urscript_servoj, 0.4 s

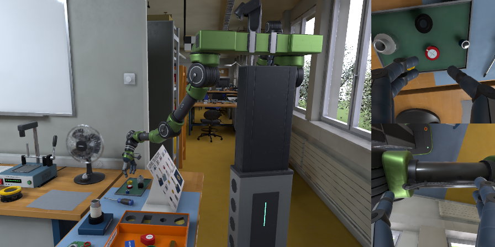R joints 6 80 133 4 108 -4, 236 -244 1625, 0 0 -100, 100 0 0, 126, tips 0 -75 146, 12 74 147, -12 74 147. L joints 39 32 47 -37 -95 -67, 459 605 946, 0 0 -100, -86 50 0, 46, tips 0 32 145, 12 -31 146, -12 -31 147. Torso joints 828. Base. Camera -1096 528 1558, 97 -18 -18, -18 -98 1
servoj([0.1101, 1.3918, 2.3194, 0.0752, 1.8768, -0.0617]) # right
rq_move(0) # right
set_thumb([0.000, -0.075, 0.146]) # right
set_index([0.012, 0.074, 0.147]) # right
set_middle([-0.012, 0.074, 0.147]) # right
servoj([0.6722, 0.5590, 0.8252, -0.6435, -1.6607, -1.1679]) # left
rq_move(162) # left
set_thumb([0.000, 0.032, 0.145]) # left
set_index([0.012, -0.031, 0.146]) # left
set_middle([-0.012, -0.031, 0.147]) # left
set_torso([0.828])
set_base([0.000, 0.000, 0.0000])

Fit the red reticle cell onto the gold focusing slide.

set_thumb([0.000, -0.074, 0.146]) # right
servoj([0.6624, 0.5474, 0.6852, -0.7215, -1.3469, -1.3049]) # left
set_base([0.000, 0.000, 0.0001])
